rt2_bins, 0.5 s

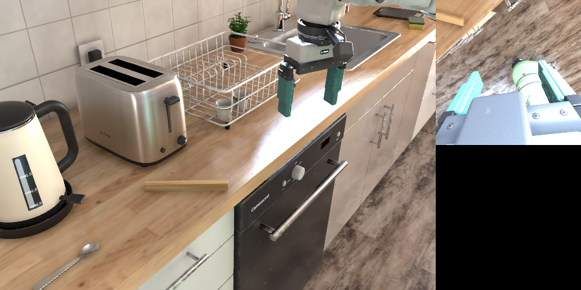R 568 406 215, 3 1 -100, 34 -94 0, 94. Camera -122 645 563, 85 -8 -52, -11 -99 -1

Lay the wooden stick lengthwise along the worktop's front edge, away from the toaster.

0 137 164 115 132 121 197 0
